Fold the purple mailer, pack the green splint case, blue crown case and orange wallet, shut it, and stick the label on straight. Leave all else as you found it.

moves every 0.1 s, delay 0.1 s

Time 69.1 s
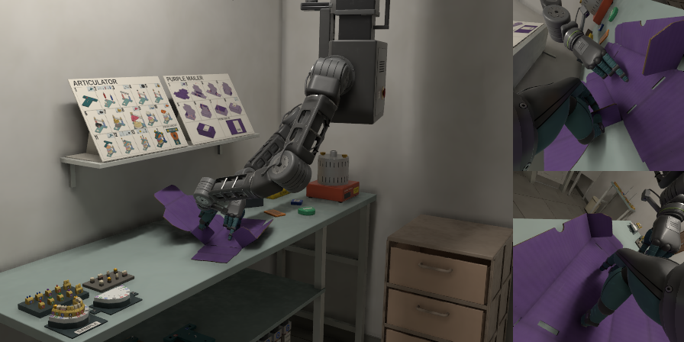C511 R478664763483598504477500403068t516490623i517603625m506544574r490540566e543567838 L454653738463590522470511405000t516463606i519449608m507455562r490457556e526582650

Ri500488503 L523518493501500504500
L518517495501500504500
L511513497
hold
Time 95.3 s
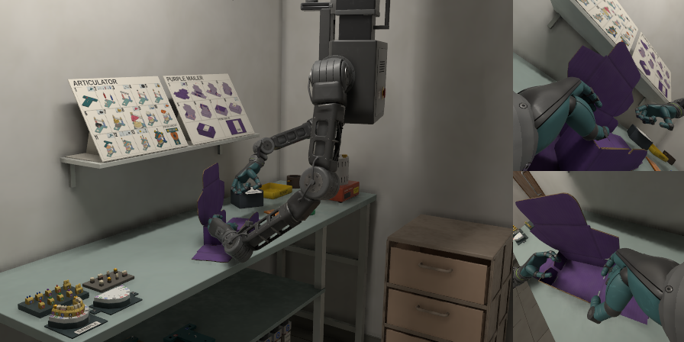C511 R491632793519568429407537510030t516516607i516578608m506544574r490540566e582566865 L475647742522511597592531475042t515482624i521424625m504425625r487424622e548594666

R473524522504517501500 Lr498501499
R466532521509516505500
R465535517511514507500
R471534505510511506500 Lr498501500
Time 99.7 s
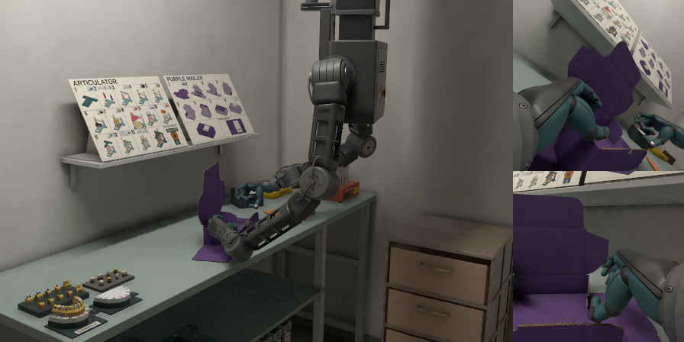C511 R487644791448578466419467548029t516516607i516577607m506544575r490540566e609588836 L475647742523511597592531475042t515482624i521424625m504425625r488423622e548594666

R512501500515485498500
R512501499514485497500
R511501498514485497500e485484527 Lt493505500
R511501498515486497500e483484525 Lr498501499
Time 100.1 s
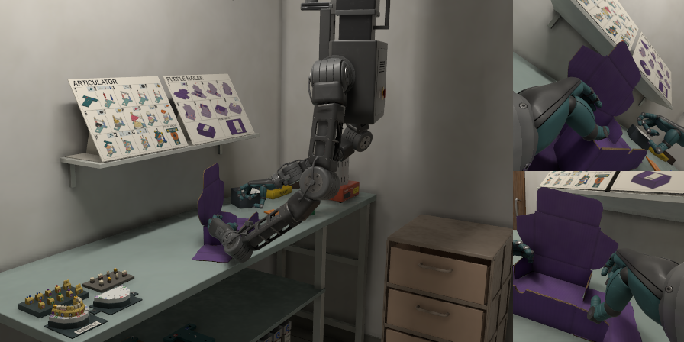C511 R491644791457586473410462523029t516516607i516577607m506544575r490540566e606583846 L475647742523511597592531475042t515481624i521424625m504425625r488423622e548594666

R511502498515486497500e484485522 Lt493506500
R512504498514485496500
R510507498514485496500 Lt493505499r498501500
R509512497514486497500
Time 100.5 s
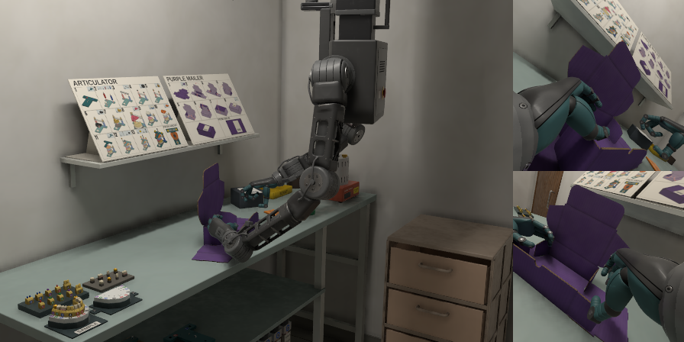C511 R495645790465592483407464496029t516516607i516577607m506544575r490540566e600577855 L475647742523511597592531475043t515483625i521424625m504425625r488423621e548594666

R505520496511489498500
R500529495506494498500 Lr497502500
R492527497502495499500
R484516501500492500500 Lr498502501
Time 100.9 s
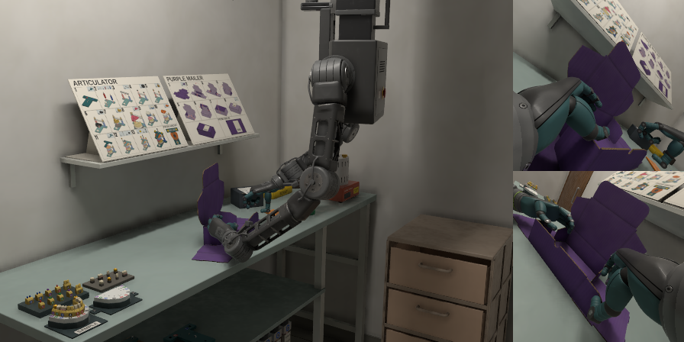C511 R497651790469595492408468478029t516516607i516577607m506544575r490540566e595576856 L475647742522511597592531475043t515482624i521424625m504425625r488423621e548594666

R477504503500486500500 Lt494504499
R474500499500482500500
R475500492500480500500
R478500483500479499500
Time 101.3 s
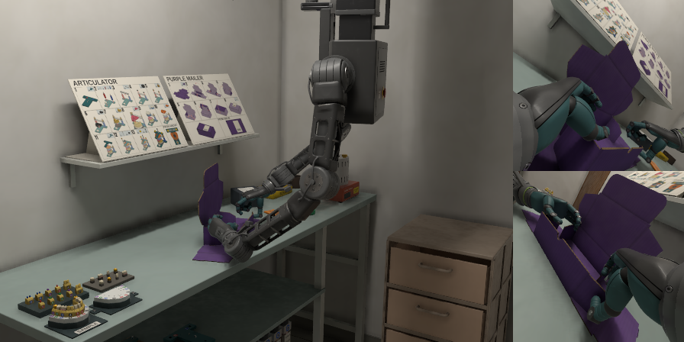C511 R489656789471595488413469462030t516516607i516577607m506544575r490540566e584575857 L475647742522511597592531475042t516482624i521424625m504425625r487424622e548594666

R482500478500478499500 Lt493505500
R487500474500478500500 L505509499r498502499
R494500471499479500500 Lt493505500
R500500469499480499500 Lr499503499
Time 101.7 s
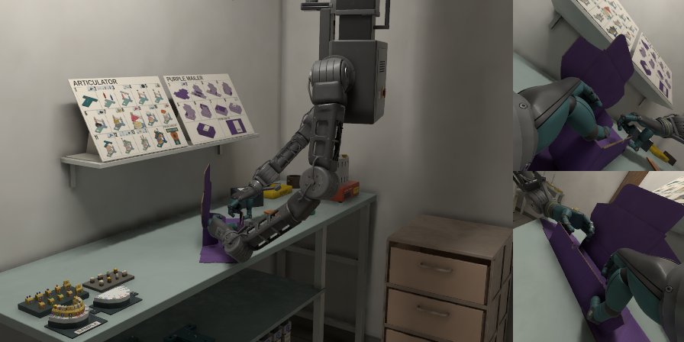C511 R481656782476595481426469441030t516515607i516577607m506544575r490540566e563567857 L474647742522511597592531476043t517482624i521424625m504425625r487423622e548594666

R505500471500481499500
R510500473500482499500t499501500 Lr499503500
R514501478500484500500
R516501483500486499500
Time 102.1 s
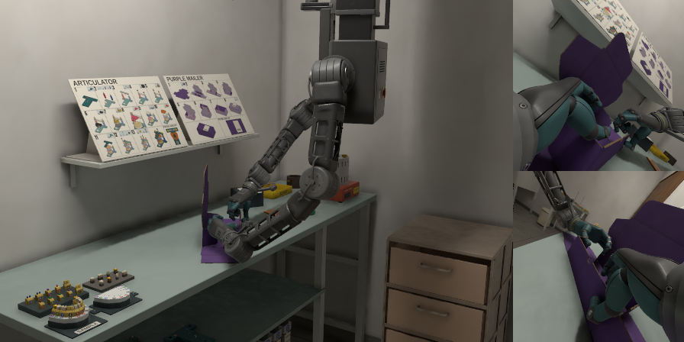C511 R482656769482595474447469421030t516516607i516577607m506544575r490540566e549561852 L474647742522511597592531476043t517483625i521424625m504425625r487424621e548594666

R513502490500490499500
R508501494 Lr499501501
Rm501500500
hold
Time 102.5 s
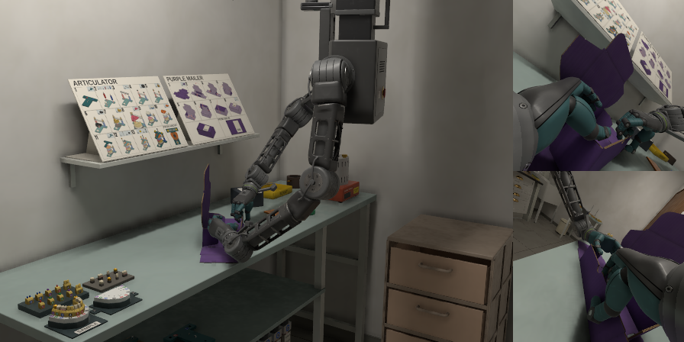C511 R485656765486595472458469415030t516516607i516577607m506544574r490540566e545558850 L475647742522511597592531475044t518484625i521424625m504425625r487425621e548594666

Lt492503499
R502501501500501500500t501503499i501495500
R495499511501506500500t501504499 Lt492502499r498501500
R488496522503509499500t501505499i500495500
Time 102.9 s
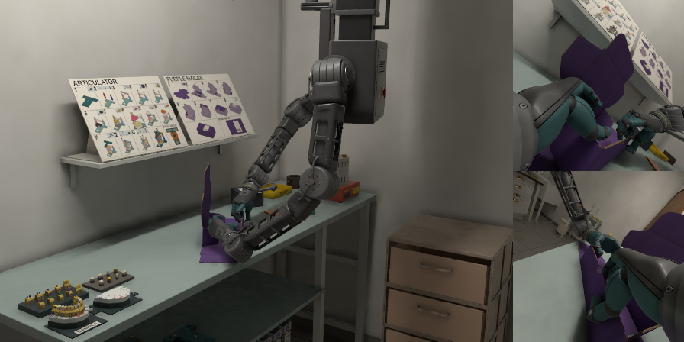C511 R486656765486595472458469415027t516517607i517575608m507544574r490540566e545558850 L475647742522511597592531475043t518483624i521424625m504425625r488424622e548594666

R489491524505502498500t500506499i500496499m500500499r500500499 Lr498500500
R495486517507491497500t500512497i501490496m500500497r500500497
R501483513508484497500t500517495i502486494 Lt492504500r498501499
R503483515506483497500t500513496i502490496m500500497r500500497 L505509499
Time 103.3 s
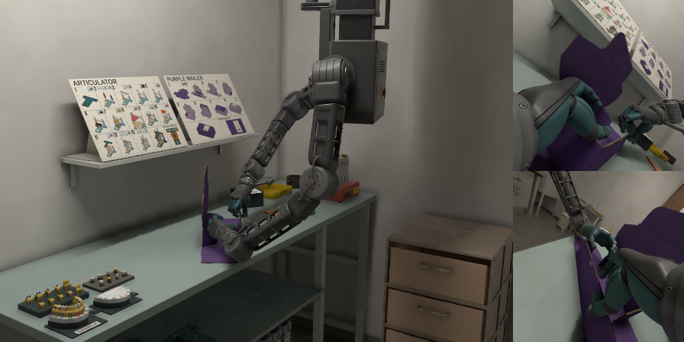C511 R483652773489597479459477412014t518526605i518566605m507544572r490540564e541551853 L475647742522511597592531475042t518482624i521424625m504425625r487423622e548594666

R505487526500488500500t498492502i498508504m499500502r500500503
R508493537493495503500t499487504i498512505
R511499544488503506500e548524534
R508501543485507507500e554531529
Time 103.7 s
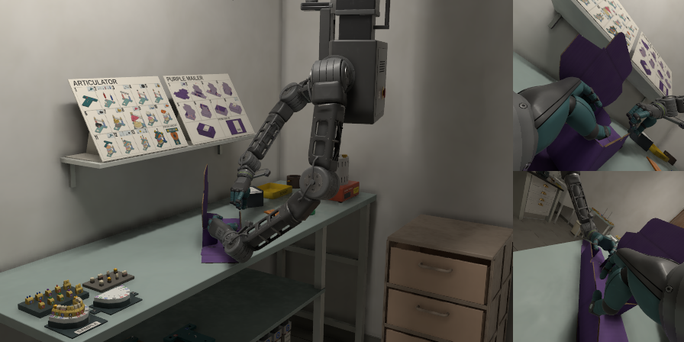C511 R484647784490596475471474408018t517524606i517570607m506544573r490540566e540542856 L475647742522511597592531476043t518482625i521424625m504425625r487423621e548594666

R508503543484509507500t500499500m500500501
R507503543484509507500 Lr499502501
R507505545485508507500
R507508544488506506500
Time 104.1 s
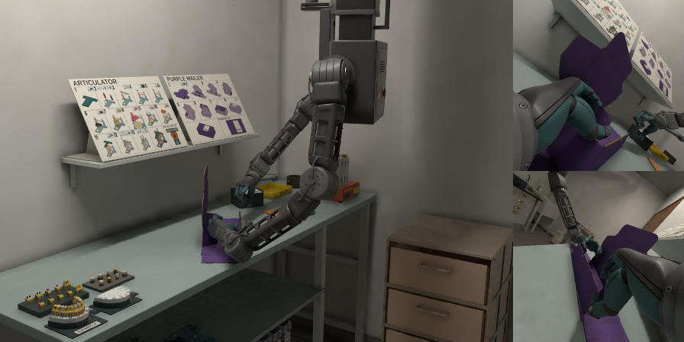C511 R486648801477588458464452420021t517522606i517572607m506544574r490540566e560553866 L475647742522511597592531475043t518482625i521424625m504425625r488423622e548594666

R506514537498501501500 Lt491504499
R505519526507496496500 Lr498502500
R502521515513493494500
R503521509516492493500
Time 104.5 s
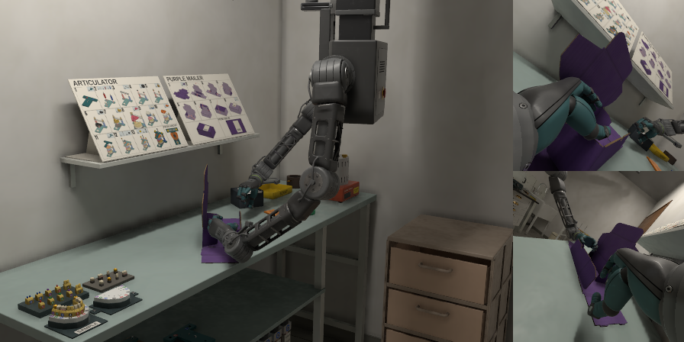C511 R488652813475586455464449422021t517522606i517572607m506544574r490540566e564557865 L475647742522511597592531475043t518482625i521424625m504425625r488423622e548594666

R502520507517491492500
R502519507517491492500 Lr498503500
R502519506516491492500
R503518506515492493500
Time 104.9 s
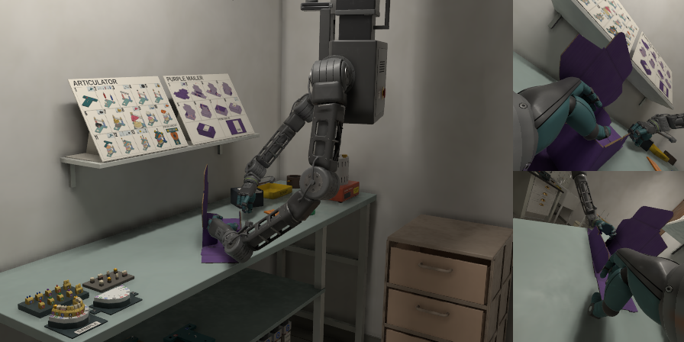C511 R489662818490597476472474408021t517522606i517572607m506544574r490540566e555554862 L474647742522511597592531476043t518483625i521424625m504425625r488423622e548594666

R502511504510495496500
Lr498502499
Lt491503499
R502501500
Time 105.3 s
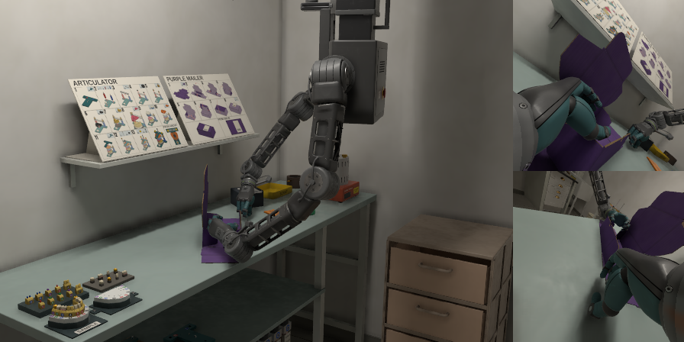C511 R489666819496599487476486404021t517522606i517572607m506544574r490540566e549552859 L474647742522511597592531476043t518483625i521424625m504425625r488424621e548594666

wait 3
Lr498501501
R503501500
R504501500 Lt491505499
hold
hold
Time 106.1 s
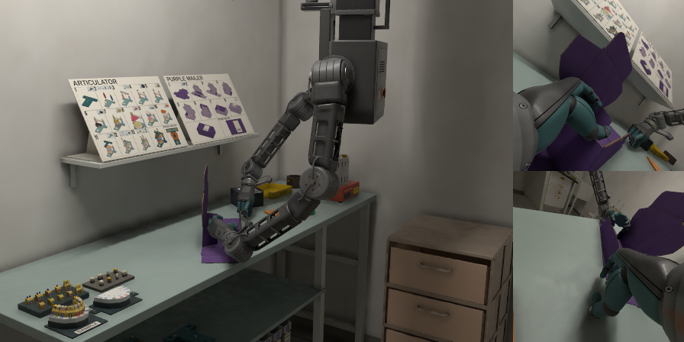C511 R490666819496599486476486404021t517522606i517572607m506544574r490540566e549552859 L474647742522511597592531475042t518482624i521424625m504425625r487423622e548594666

L505509499
hold
R502489497500501499500
R504468491500503499500 Lr498503500
R503458486501508500500
R500467483501514500500
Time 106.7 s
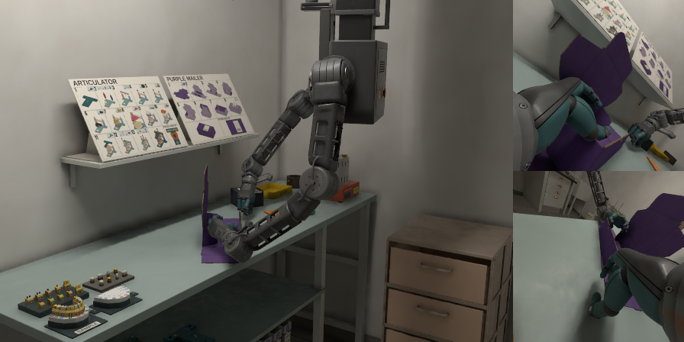C511 R490663818497599486475486404021t517522606i517572607m506544574r490540566e550548863 L474647742522511597592531475043t518482624i521424625m504425625r487423622e548594666

R497482481500519499500
R496489482500521499500
R495491483501521499500 Lr499502499
R495493483501521499500 Lt491504500
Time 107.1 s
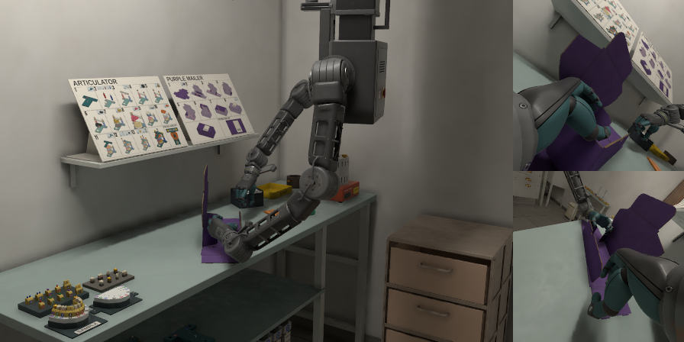C511 R489651811495599488456487411021t517522606i517572607m506544574r490540566e552539868 L474647742522511597592531475043t518483624i521424625m504425625r487424622e548594666

R495493482500521499500
R496493483500521499500
R495493483501521500500 Lr498501500
R494493483501521500500 Lr498500501
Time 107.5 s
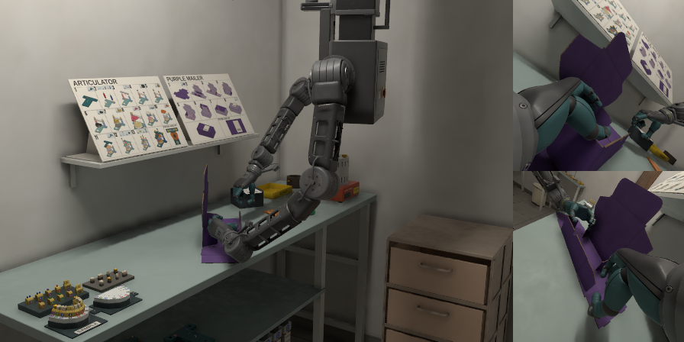C511 R486648804493599491429489430021t517522606i517572607m506544574r490540566e551537868 L474647742522511597592531475044t518483625i521424625m504425625r488425621e548594666

R495495484501521500500 Lt491503499
R496497486501521499500
R499502488501521499500
R500506490500521500500 Lt491503499
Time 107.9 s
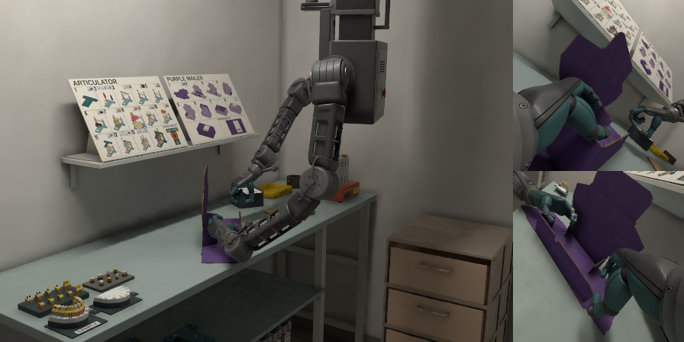C511 R484645798491599495414489450021t517522606i517572607m506544574r490540566e549538866 L475647742522511597592531475044t518483625i521424625m504425625r488423622e548594666

R502509492500520501500
R502510493501520501500
R502509495501516500500
R502505497500509500500
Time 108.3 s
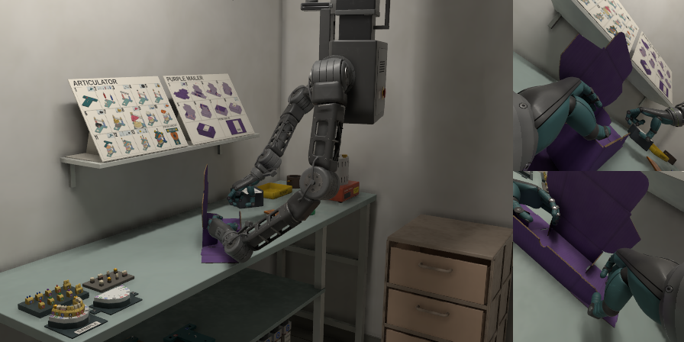C511 R483648794490599498402490480021t517522606i517572607m506544574r490540566e549547863 L475647742522511597592531475043t518482625i521424625m504425625r488423622e548594666

R501501500500503500500
hold
Lt490504499
hold
Lr498502499
R501505501t500505500i500495500
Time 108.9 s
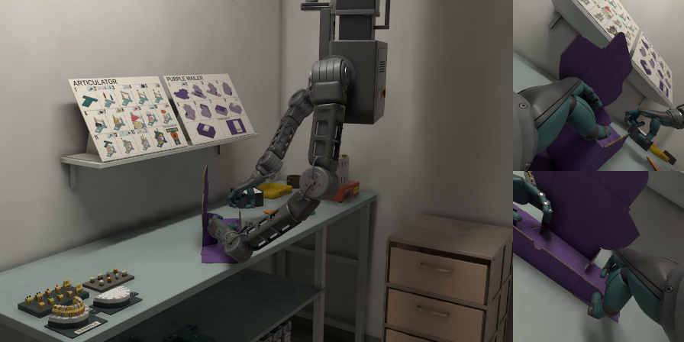C511 R483649793490599499401490489021t517522606i517572607m506544574r490540566e549549861 L474647742522511597592531475043t518482624i521424625m504425625r488423622e548594666

R501512502
R501518503 Lr498501500
R501519504i500497500e499508494
R501515503t500501500 Lr498501501
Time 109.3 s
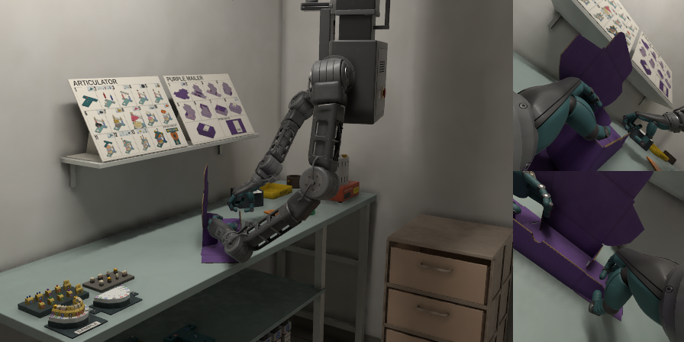C511 R483654794490600499401490488014t517526606i517567608m506544574r490540566e550551860 L475647742522511597592531475043t518482624i521424625m504425625r488424621e548594666

Rt500498500i500499500
R502503500t501502499i501495499m500500499r500500499
Rt500501500i500499500m501500500r500499500
Rt500504499i500497499m500500499r500500499
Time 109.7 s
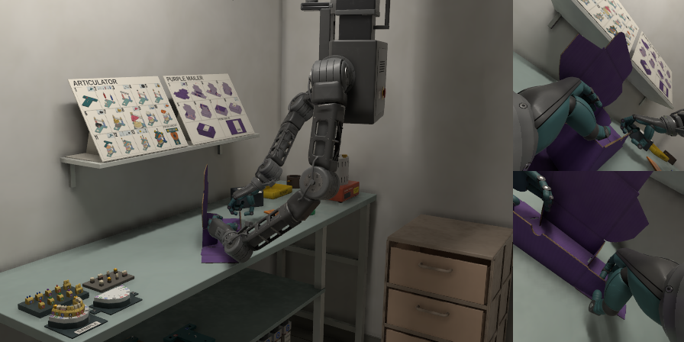C511 R483657795490599499401490488012t517527606i518564607m506543574r490540566e549553859 L474647742522511597592531475043t518482624i521424625m504425625r487424622e548594666

Rt500504501i500496501m500500501r500500501
hold
Rt500503501i500496501
Rt500503500i501495500
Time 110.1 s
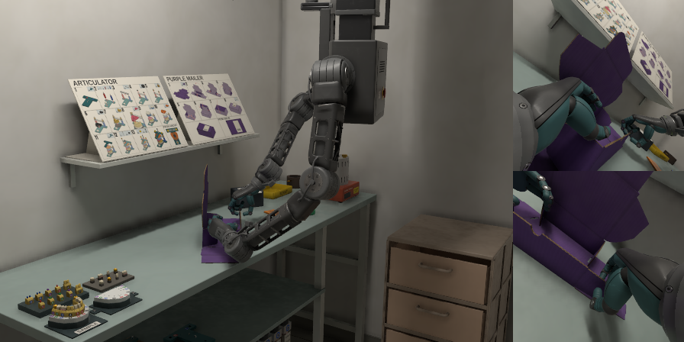C511 R483657795490599499401490488006t517531607i518561608m506543574r490540567e549553859 L474647742522511597592531475043t518482624i521424625m504425625r487424622e548594666

Ri501494499r500500499
Rt500503499i501494499
Rt500503500i500495500
Rt500503500i500495500
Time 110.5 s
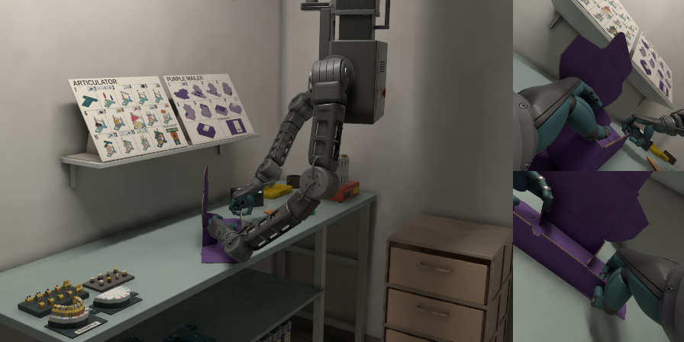C511 R483657795490599499401490488000t517534606i519556608m506543574r490540566e549553859 L474647742522511597592531475043t518482624i521424625m504425625r487424622e548594666

Rt500503500i500501500 Lt491504500
Rt500503500
Rt500499499i500498499
Rt501503497i501492496m500500498r500500499
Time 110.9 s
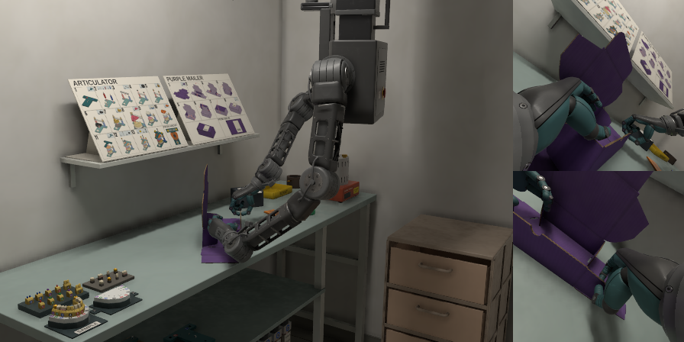C511 R483657795490599499401490488000t517538607i519555608m506543575r490540566e549553859 L475647742522511597592531475044t517483625i521424625m504425625r487424622e548594666

Rt501508494i502487493m500500497r500500497
Rt502513492i503486491m500500497 Lt491502499
R503500500i503488492m500500497r500500497 Lr498501499
R506500500500502500500i502487492m500500497r500500497
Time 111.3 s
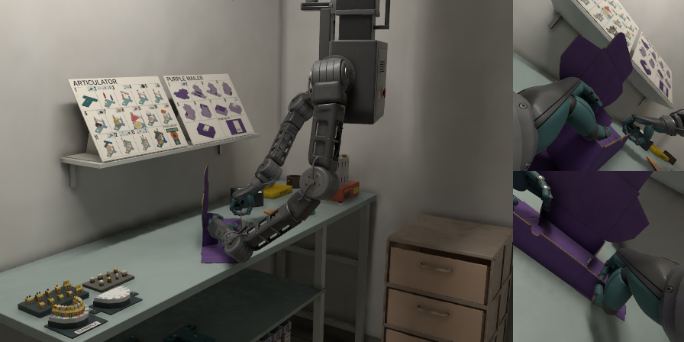C511 R483657795490599499401490489000t518537606i520552608m506543571r490540563e549553859 L475647742522511597592531475044t517483625i521424625m504425625r488424622e548594666

R511500500500504500500t502513493m500500497
R516500499500506500500m500500497r500500497 Lt491502499r498501500
R521501498500508500500i503487491m500500497r500501497
R524501497500509500500 Lr498501501
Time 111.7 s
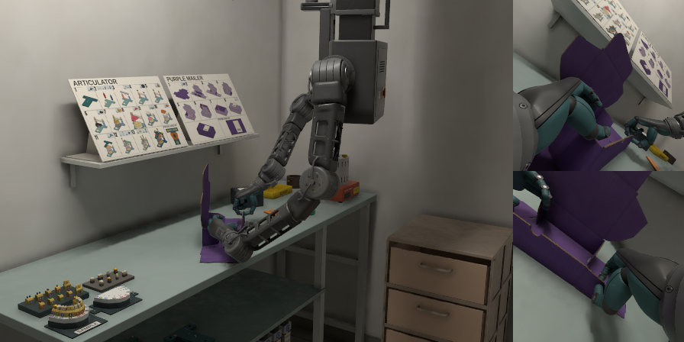C511 R487657795490600500401490495000t518538606i519552608m506543568r490540560e551554859 L475647742523511597592531475043t517483625i521424625m504425625r488424621e548594666

R525500496500510500500t501513492m500500497r500501498e509509500
R525500496500510500500e507508499 L504508498
R524501496500510500500m500501497r500501498
R522501495500509500500 Lr497500500
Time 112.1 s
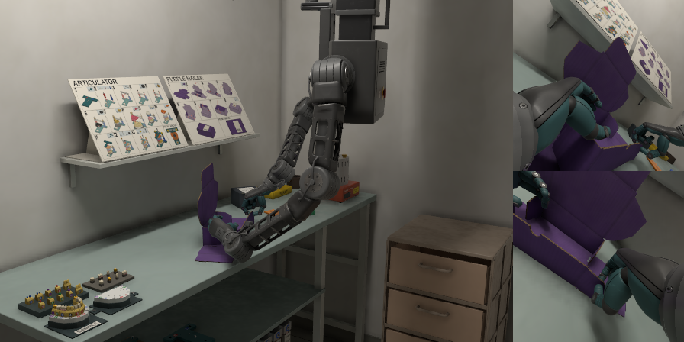C511 R496656793490599501401490509000t518538606i519552608m506544564r490542557e555558860 L475647742523511597592531475043t517483625i521424625m504425625r488424622e548594666

R517500495500507500500 Lt491503498
R510500497
R505501499500501500500
hold
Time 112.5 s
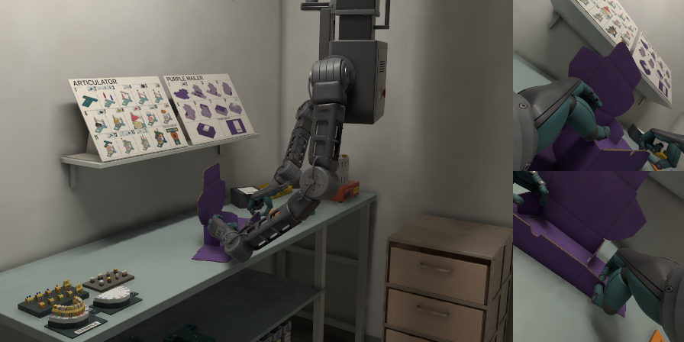C511 R501657792490599502402490517000t518538606i519552608m506544563r490542556e557561859 L475647742522511597592531475043t517482624i521424625m504425625r487424622e548594666

Lt492503500
R502500500
R502500501500495500500
R501500502500488500500 Lr498501500
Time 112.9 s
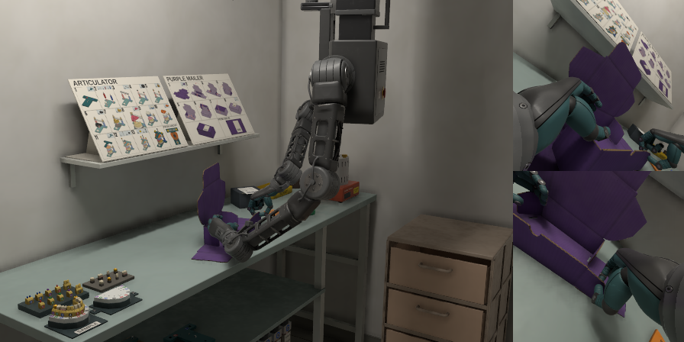C511 R501657792490600502402490517000t518538606i519552608m506544563r490542556e557561859 L475647742522511597592531475043t517483624i521424625m504425625r487423622e548594666

R500501503500482500500e498486509
R500501504500480500500
R499501504500480500500 Lt492502500
R499501504500480500500
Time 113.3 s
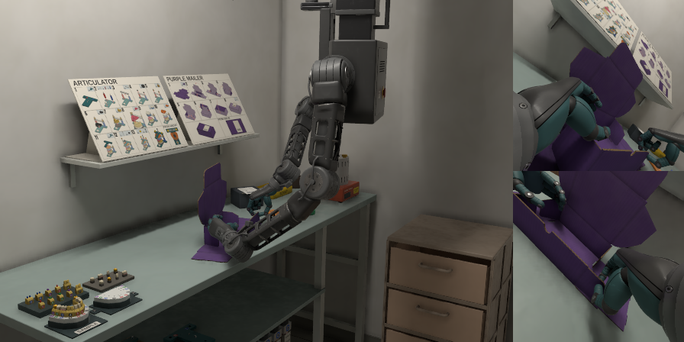C511 R500657792490599499401490494000t518537606i519552608m506544563r490542556e557557862 L475647742522511597592531475043t517483624i521424625m504425625r487423622e548593666

R498501504500479500500
R497501504500479500500e493484506
R497501504501479500500
R496501504501479500500 Lr499501500
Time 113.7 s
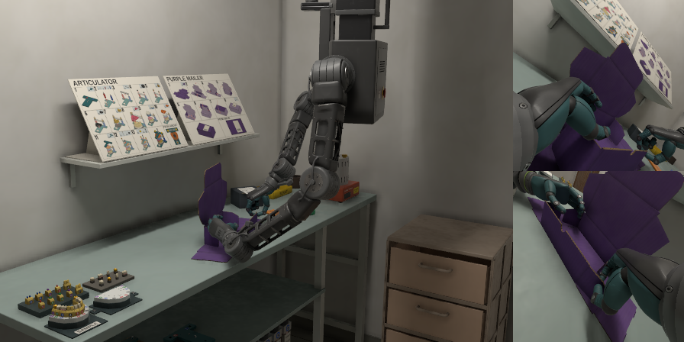C511 R499657792490599496405490470000t519537606i519552609m506544563r490542556e555551864 L475647742522511597592531475043t517483625i521424625m504425625r487423622e548594666

R497501503500479500500 Lt493502499
R496501502500479500500
R495501501500479500500
R495501500500479500500i504485489m500501500r500501500
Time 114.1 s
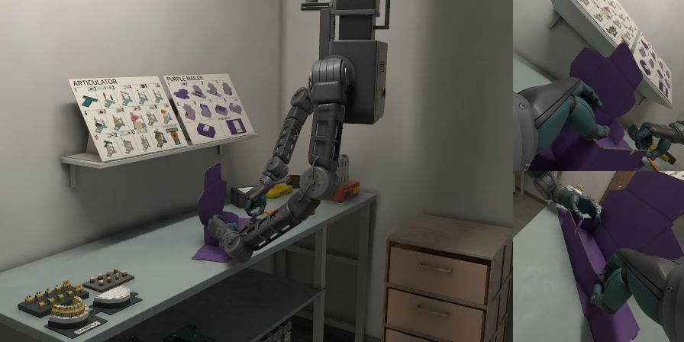C511 R496657791492599494419490442000t520537606i519553609m506544563r490542556e552547865 L475647742522511597592531475041t517481624i521424625m504425625r488423622e548594666

R495501500500480500500 Lt493504499
R496501499500480500500
R495501498500479500500 Lt493505499r498502500
R495501497500479500500 L505509500
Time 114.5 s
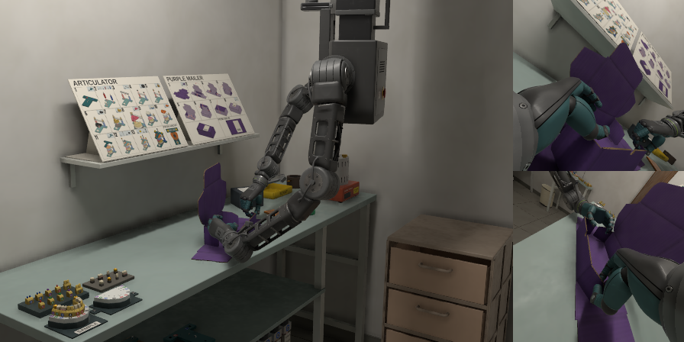C511 R494657790494599492438489422000t520537606i519553609m506545563r490543556e548545863 L475647742522511597592531475041t517481624i521424625m504425625r488423622e548594666

R495501495500479499500 L505509499
R496501494500479500500 Lr497501500
R496501490500479500500 Lt492505500
R496501485500479500500
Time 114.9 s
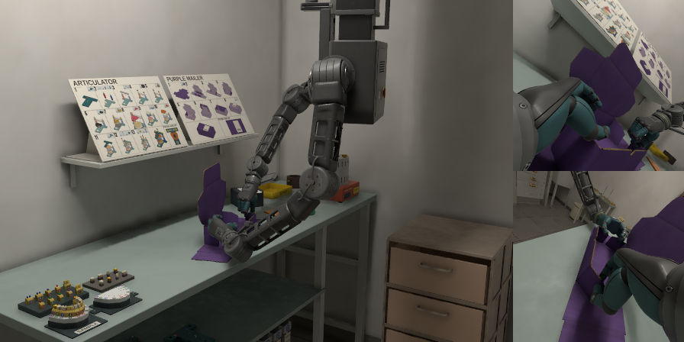C511 R491657788496599490462489408000t520537606i519553609m506545563r490543556e543544858 L474647742522511597592531475042t517482624i521424625m504425625r488424622e548594666

R497500485500483500500t498513492 Lt493505500
R499500491
Lt493503499
hold
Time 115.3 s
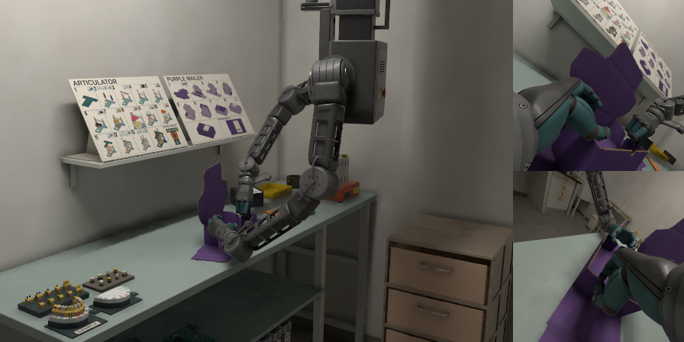C511 R489657783498599490480490403000t518537606i519551608m506545563r490543556e538545853 L474647742522511597592531475044t517483625i521424625m504425625r487424622e548594666

hold
Rt500510495i503489493 Lt493503500
Rt500503498i501496498 L505509499
Rt500499500i500501500
Rt500497500i500503500
